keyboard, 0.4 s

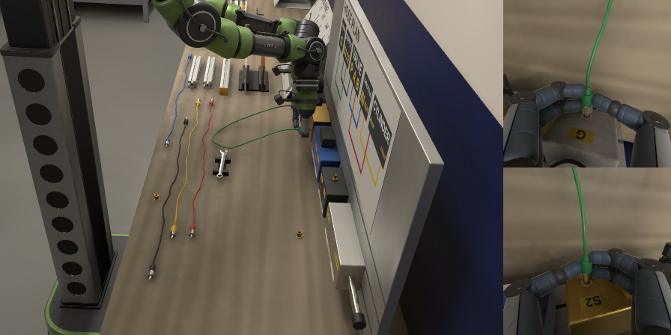R 178 748 1243, -1 97 23, -7 -23 97, 8, tips 0 -14 128, 12 11 130, -12 11 131. L 179 748 1379, 0 97 -23, 6 23 97, 8, tips 0 14 128, 12 -11 130, -12 -11 130. Base. Camera 826, 3 58 81, 100 -5 0

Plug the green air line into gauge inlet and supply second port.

R> d1 x8 thumb 0 1 -2 index 0 -1 0 middle 0 -2 -1 L> x8 thumb 0 -2 0 index 0 2 0 middle 0 2 -1
